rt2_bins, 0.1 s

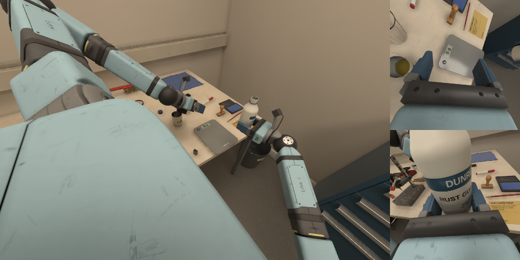R 525 301 183, -19 98 0, 98 19 1, 57. L 398 505 192, 76 5 -65, 23 -95 19, 86. Camera 111 67 577, 38 58 -72, 84 -55 0

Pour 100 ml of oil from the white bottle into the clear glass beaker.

0 128 128 128 128 128 128 127 133 113 132 131 114 111 23
